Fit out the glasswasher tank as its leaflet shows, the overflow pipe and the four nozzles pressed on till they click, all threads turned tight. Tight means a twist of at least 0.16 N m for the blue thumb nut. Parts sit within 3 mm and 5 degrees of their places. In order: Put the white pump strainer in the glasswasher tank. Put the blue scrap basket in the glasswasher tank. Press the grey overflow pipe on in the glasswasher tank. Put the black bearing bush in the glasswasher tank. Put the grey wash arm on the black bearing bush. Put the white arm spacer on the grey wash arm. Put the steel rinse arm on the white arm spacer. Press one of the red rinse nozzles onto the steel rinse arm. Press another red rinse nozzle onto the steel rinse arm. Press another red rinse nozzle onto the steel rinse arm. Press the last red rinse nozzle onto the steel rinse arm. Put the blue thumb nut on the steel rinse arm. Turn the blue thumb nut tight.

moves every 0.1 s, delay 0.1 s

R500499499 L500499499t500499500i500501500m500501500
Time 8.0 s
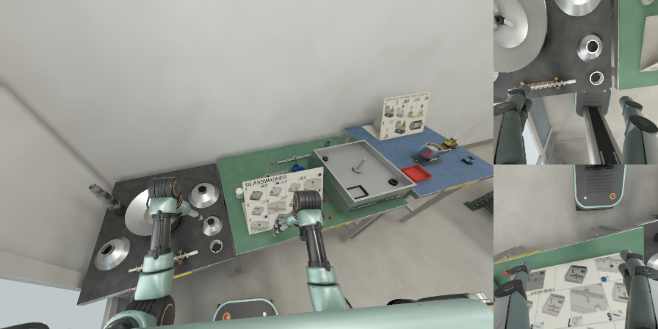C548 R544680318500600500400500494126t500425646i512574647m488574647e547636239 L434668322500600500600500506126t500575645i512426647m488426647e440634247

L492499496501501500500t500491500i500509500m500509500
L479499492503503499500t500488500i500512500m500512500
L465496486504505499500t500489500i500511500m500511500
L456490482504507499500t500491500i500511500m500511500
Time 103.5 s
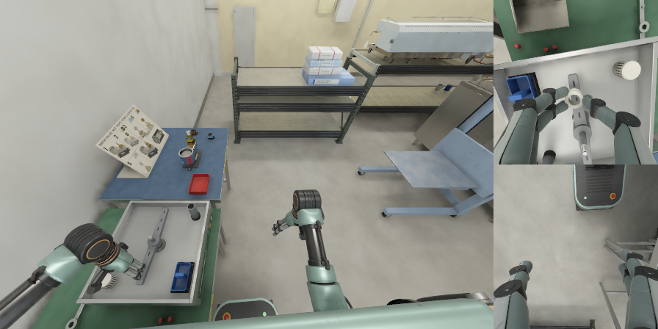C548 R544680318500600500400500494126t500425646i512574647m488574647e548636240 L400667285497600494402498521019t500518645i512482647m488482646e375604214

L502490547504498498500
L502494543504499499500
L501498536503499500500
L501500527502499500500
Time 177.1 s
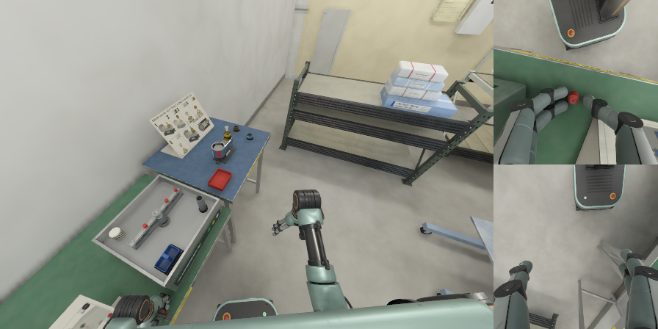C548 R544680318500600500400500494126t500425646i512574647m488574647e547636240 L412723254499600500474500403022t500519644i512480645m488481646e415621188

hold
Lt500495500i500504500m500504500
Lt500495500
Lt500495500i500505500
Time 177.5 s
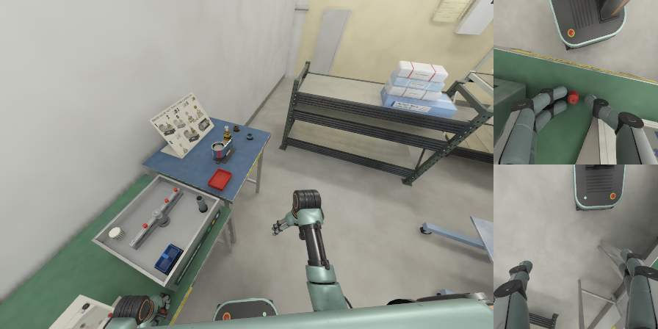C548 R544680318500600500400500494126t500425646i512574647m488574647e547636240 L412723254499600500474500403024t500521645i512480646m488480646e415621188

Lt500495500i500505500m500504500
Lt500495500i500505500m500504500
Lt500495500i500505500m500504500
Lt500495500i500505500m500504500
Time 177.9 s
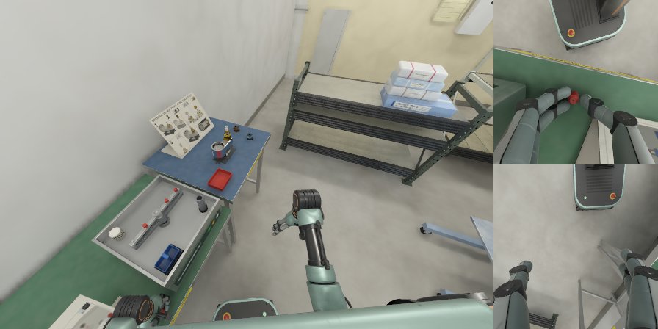C548 R544680318500600500400500494126t500425646i512574647m488574647e547636240 L412723254499600500474500403011t500514645i512486646m488485646e415621188

Li500504500m500504500
Lt500501500i500500499m500504500
Lt500497499i500502499m500501500
Lt500493497i500505498m500503499
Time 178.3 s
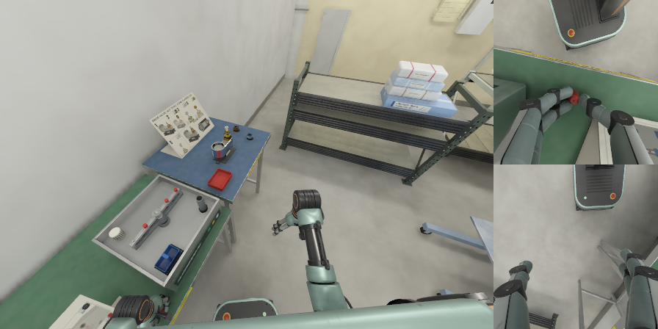C548 R544680318500600500400500494126t500425646i512574647m488574647e547636240 L412723254499600500474500403009t500513646i512487647m488488647e415621188

Lt500493497i500504499m500501499
Li500505499m500503499
Lt500495498
Lm500504498
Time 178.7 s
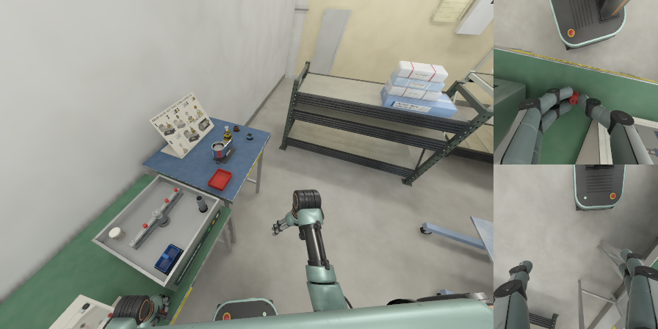C548 R544680318500600500400500494126t500425646i512574647m488574647e547636240 L412723254499600500474500403006t500511645i512488647m488487647e415621188

hold
hold
L499486499t500492497i500507497m500505498
L496471498500501500500t500490496i500509496m500507497
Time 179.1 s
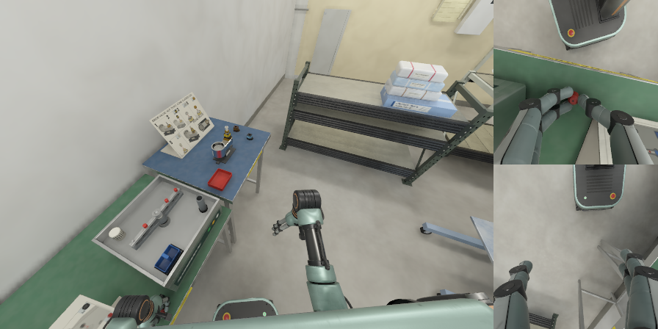C548 R544680318500600500400500494126t500425646i512574647m488574647e547636240 L412721254499600500475500403006t500511645i512488647m488488646e414620187

L489458499500502500500
L483452503500504500500t500489495i500510496m500508497
L481450510499505500500t500488495i500511496m500509497
L482451518498504500500t500486493i500512495m500510496
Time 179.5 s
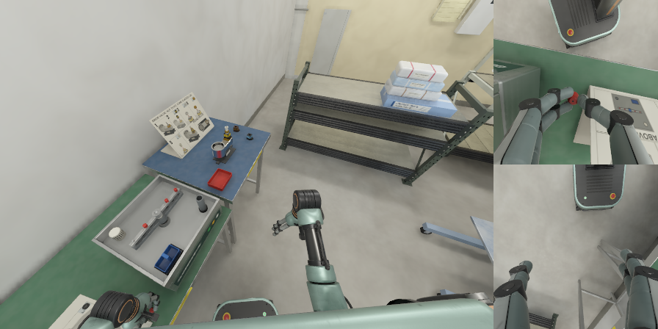C548 R544680318500600500400500494126t500425646i512574647m488574647e547636241 L407704255499600500470500405005t500510645i512489646m488488646e401612185

L485454526498503501500
L487456532498504501500t500487494
L488459537499504501500
L488464539499503501500
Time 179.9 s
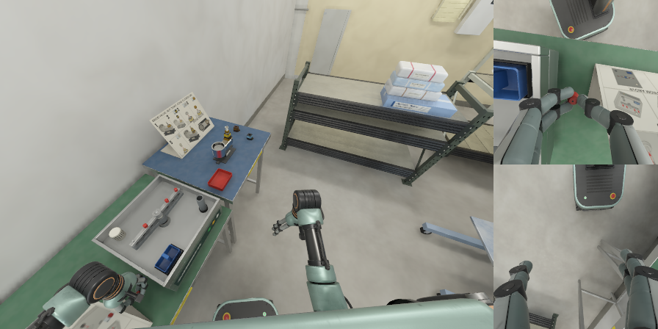C548 R544680318500600500400500494126t500425646i512574647m488574647e548636240 L400683269498600498464497407004t500510645i512489646m488488646e375598201

L488468542500502501500t500490495i500510496m500508497
L487472544501502500500t500492497i500508497m500506498
L485475545501502499500
L483479547502502499500
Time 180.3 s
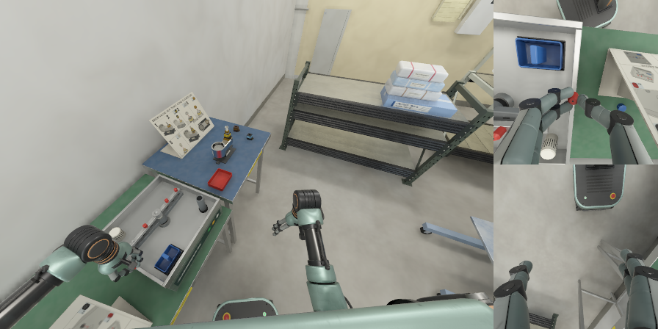C548 R544680318500600500400500494126t500425646i512574647m488574647e547636240 L394672286497600498462497408005t500510645i512489646m488488646e372600211

L482489542502502499500t500491496
L482497535502502499500
L486502526
L491504517501501500500
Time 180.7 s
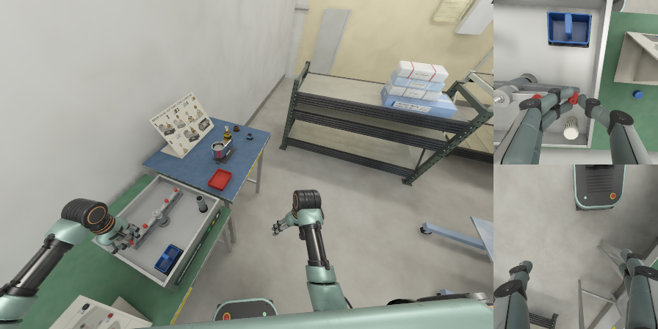C548 R544680318500600500400500494126t500425646i512574647m488574647e548636240 L386668305500600500459500409005t500511645i512489646m488488646e378610226

L496503508
L499500501
hold
hold
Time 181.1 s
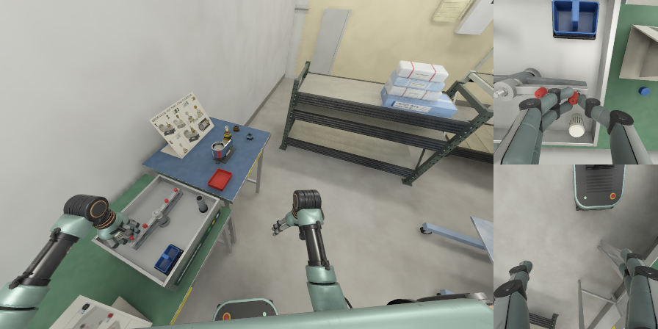C548 R544680318500600500400500494126t500425646i512574647m488574647e547636240 L384669307500600500458500409005t500511645i512489646m488488646e379612228

hold
hold
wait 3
L501498498
hold
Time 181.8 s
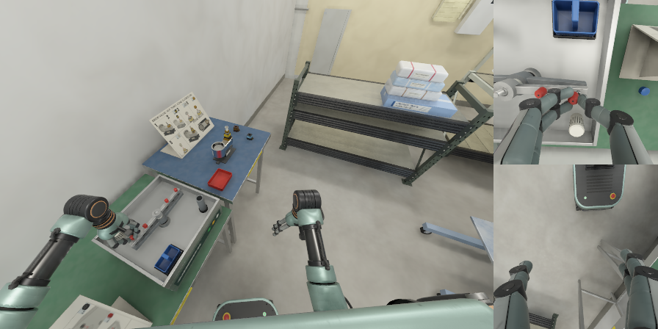C548 R544680318500600500400500494126t500425646i512574647m488574647e547636240 L385669307500600500458500409005t500511645i512489646m488488646e379612228

hold
hold
L501502498
L500505497
L500505497
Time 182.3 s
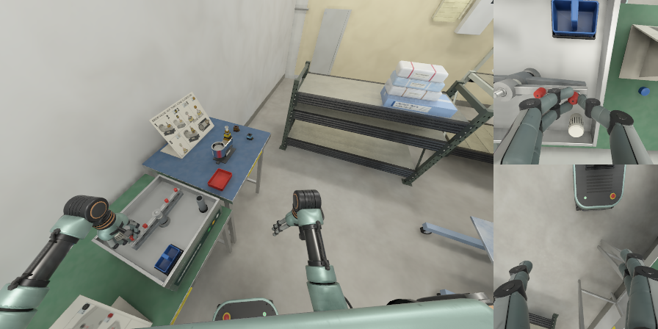C548 R544680318500600500400500494126t500425646i512574647m488574647e547636240 L384670307500600500458500409005t500511645i512489646m488488646e379612227

L501504498
L501503499
L501502499
L501502499
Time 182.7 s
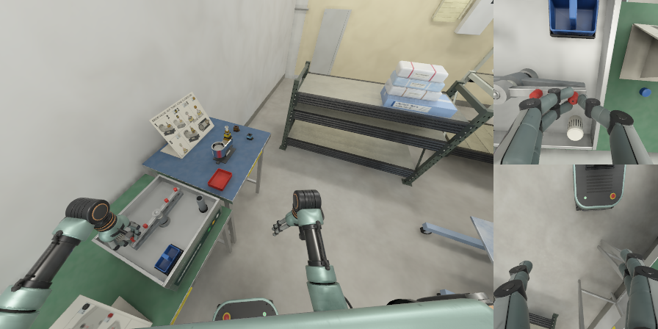C548 R544680318500600500400500494126t500425646i512574647m488574647e547636240 L384672307500600500458500409005t500511645i512489646m488488646e380613227

L501502498
L500501497
L499500496
L499499496
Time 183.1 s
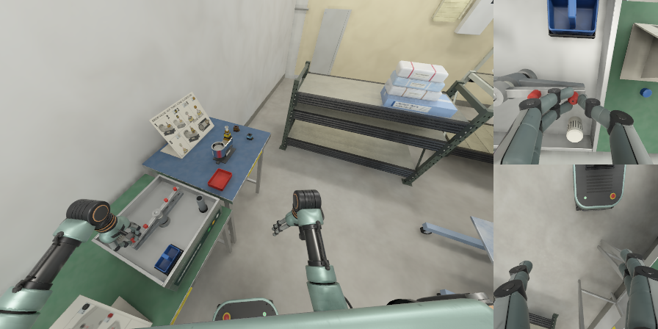C548 R544680318500600500400500494126t500425646i512574647m488574647e547636240 L384673306500600500458500409005t500511645i512489646m488488646e380613226

L500499497
L500501497t500492497
L501502498
L501505498t500490495i500509496m500508497
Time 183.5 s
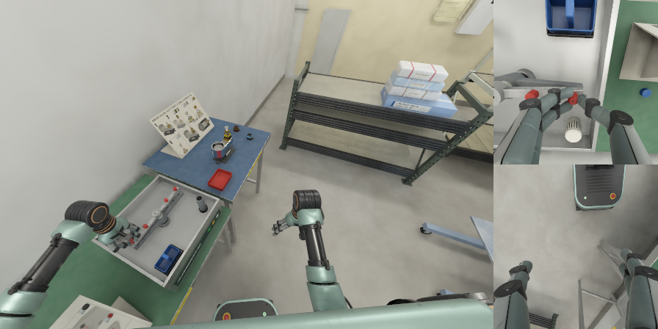C548 R544680318500600500400500494126t500425646i512574647m488574647e547636240 L384674305500600501458500409005t500511645i512489646m488488646e379612225

L501508498t500488495i500510496
L500510498m500509497
L500512498t500487494i500511496m500509497
L500512498m500510497
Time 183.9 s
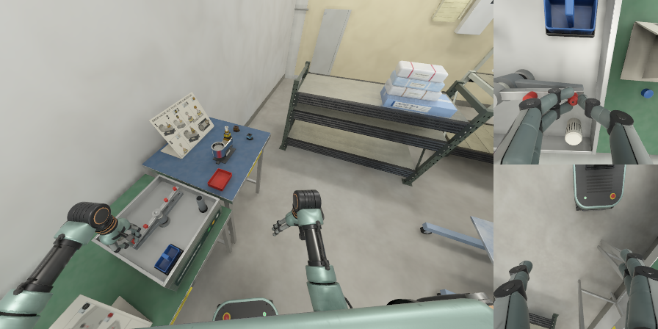C548 R544680318500600500400500494126t500425646i512574647m488574647e547636241 L383676306500600501458501409004t500510645i512490646m488489645e381614226

L500509499t500486494
L500509498t500485493
L500508498i500511496m500510496
L500503498
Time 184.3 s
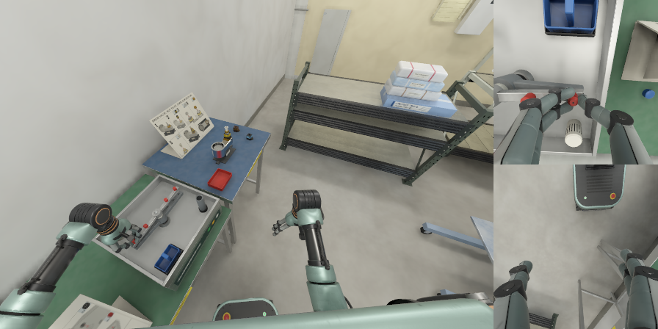C548 R544680319500600500400500494126t500425646i512574647m488574647e547636241 L383677306499600501458501409003t500510645i512490645m488489645e381615227

L500497499
L500491499
L501486500
L501489499t500490496i500507498m500507498
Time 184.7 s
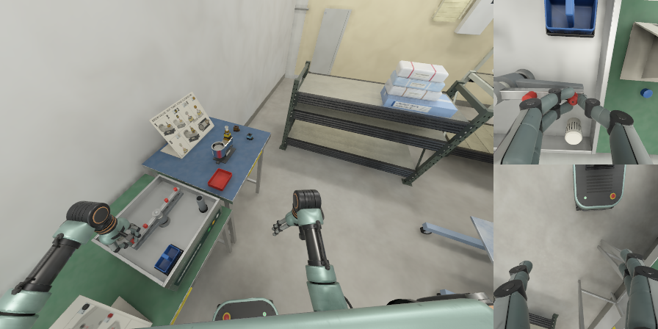C548 R544680318500600500400500494126t500425646i512574647m488574647e548636240 L384674305500600500458500409003t500510645i512490646m488489645e381613225

Lm500507498
Lm500507498
Lt500491496
Lt500492496i500507497m500507497
Lt500493497m500506497
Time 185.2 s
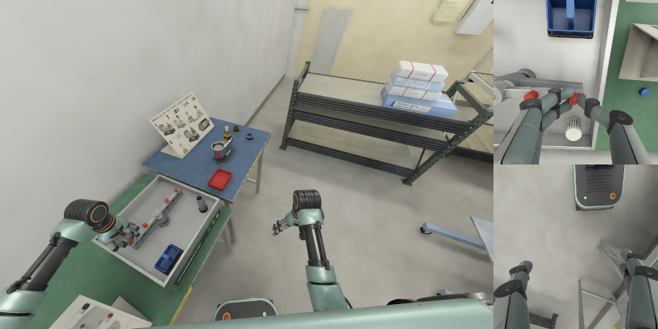C548 R544680318500600500400500494126t500425646i512574647m488574647e547636240 L384672305500600500458500409004t500510645i512489647m488488646e379612226

Li500506497
L501500499t500493497i500506498m500505498
L500501500m500506498
L500501500
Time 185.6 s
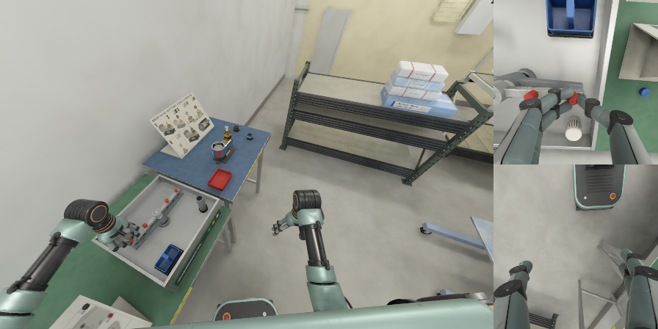C548 R544680318500600500400500494126t500425646i512574647m488574647e547636240 L384673305500600500458500409005t500510645i512489646m488488646e379612226

L500501500
hold
hold
L501499499
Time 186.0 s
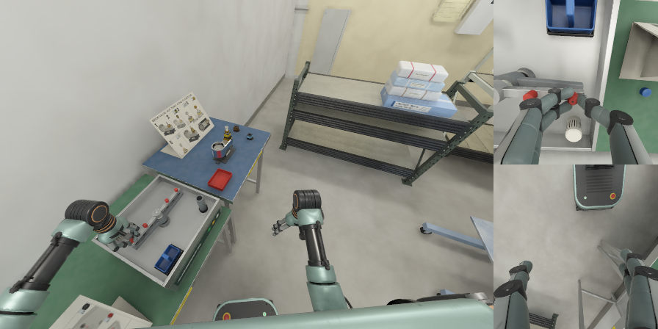C548 R544680318500600500400500494126t500425646i512574647m488574647e547636240 L383674306500600500458500409006t500511645i512489646m488487646e380613226

hold
Lt500494497i500505498m500505498
Lt500498499i500502499m500502499
Lt500501500i500499500m500499500
Lt500502500i500498500m500498500
Lt500503500i500496500m500496500
Lt500504500i500495500m500495500
Lt500510500i500489500m500490500
Li500492500m500492500
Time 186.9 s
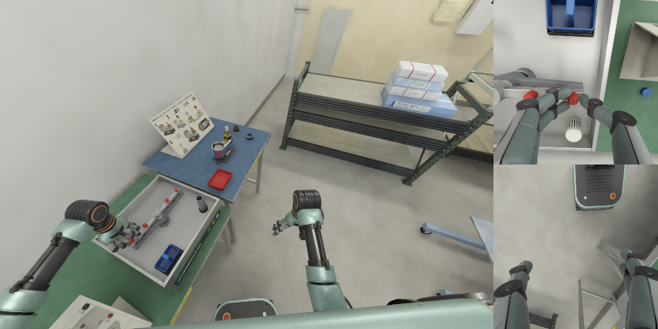C548 R544680318500600500400500494126t500425646i512574647m488574647e547636240 L383674306500600500458500409014t500515645i512485647m488483646e380613226

Lm500496500
hold
hold
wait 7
L500487499500499500500t500510500i500491500m500491500
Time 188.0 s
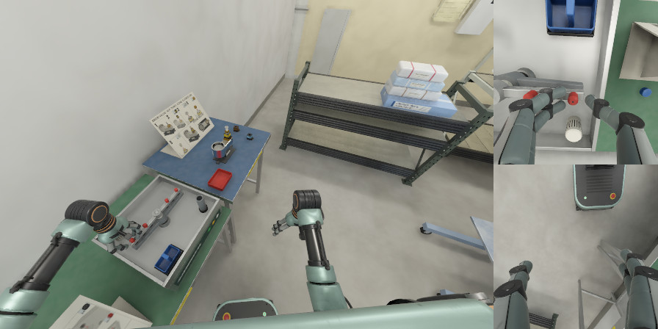C548 R544680318500600500400500494126t500425646i512574647m488574647e547636240 L383674306500600500458500409028t500523645i512478647m488478646e380613226

L500475499500497500500t500515500i500486500m500486500
L499477499501491500500t500513500
L497487499501485499500
L494493498500482499500i500497500
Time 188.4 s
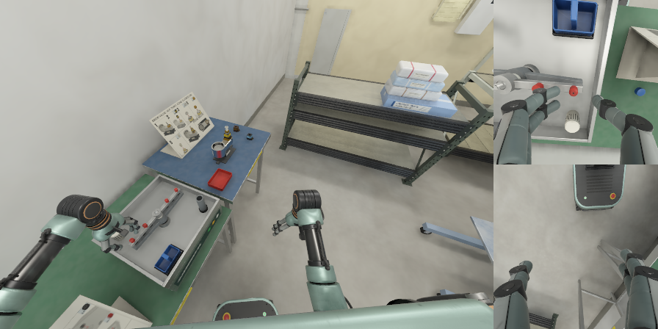C548 R544680318500600500400500494126t500425646i512574647m488574647e547636240 L383666306500600501465501407051t500535645i512467647m488467646e375607226

L492495497500481500500
L491498495500480500500
L489501493500480500500
L489504492500481500500
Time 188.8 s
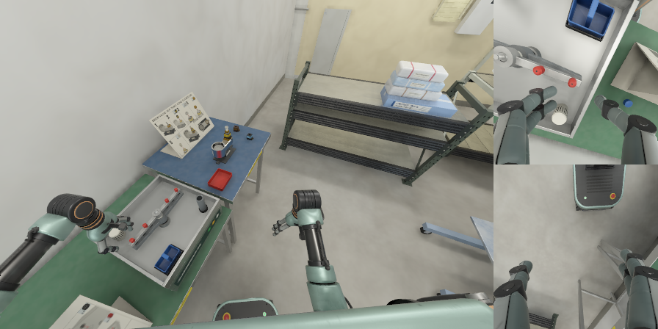C548 R544680318500600500400500494126t500425646i512574647m488574647e548636240 L379665305500600501496501400056t500537645i512464647m488464646e370600225

L489506490500482500500
L489508488500481500500
L488509488499481500500
L488510488499481500500
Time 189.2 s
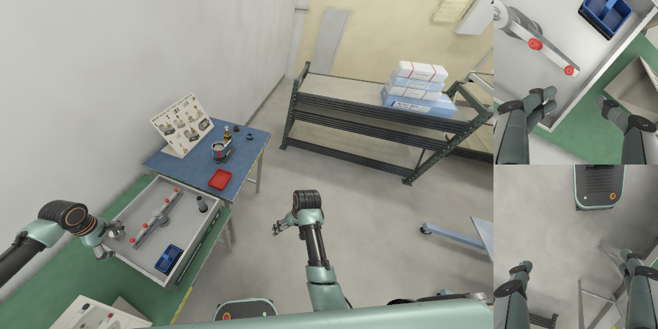C548 R544680318500600500400500494126t500425646i512574647m488574647e548636240 L373669300500600500525500403056t500537645i512464647m488464646e366594222

L488510487500481500500
L487511486500482501500
L487511485499481501500
L488511485499481500500
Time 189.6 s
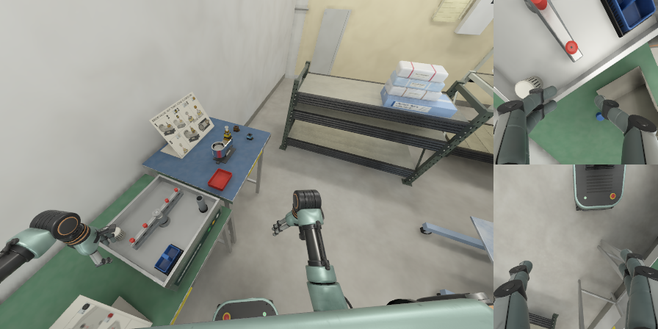C548 R544680318500600500400500494126t500425646i512574647m488574647e548636240 L368673296500600500548500413056t500537645i512464647m488464646e364590220

L487512485500481500500
L487513484500481500500
L488513484500481500500
L488513484500481500500
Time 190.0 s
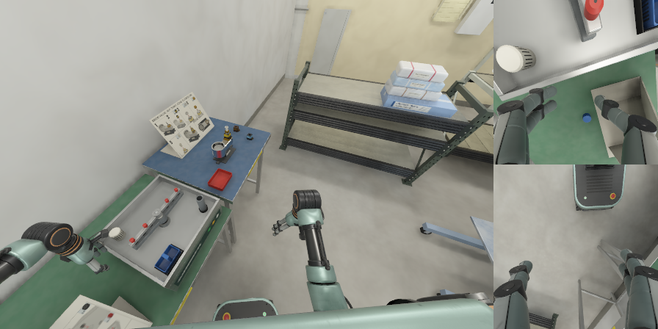C548 R544680318500600500400500494126t500425646i512574647m488574647e548636240 L362679290500600499572499430056t500537645i512464647m488464646e363586219

L488513483500481500500
L488514482499481501500
L488514482499481501500
L488513482500482500500
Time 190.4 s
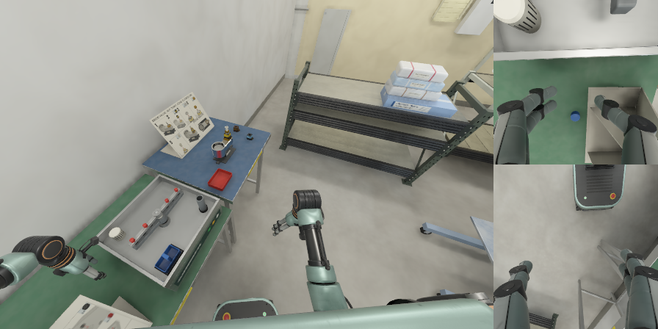C548 R544680318500600500400500494126t500425646i512574647m488574647e548636240 L355687282500600498590499457056t500537645i512464647m488464646e363585216

L488513481500482500500
L488514481500481501500
L489514481500481501500
L489513480500481501500
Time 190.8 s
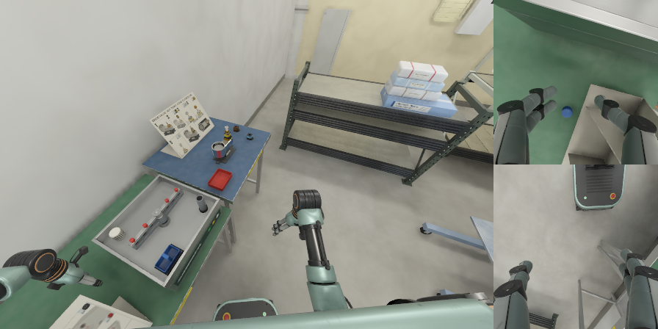C548 R544680318500600500400500494126t500425646i512574647m488574647e548636240 L350693274501600498599499484056t500537645i512464647m488464646e364586213

L490513480500480500500
L491513480501481500500
L491513480501481501500
L490513479500481501500
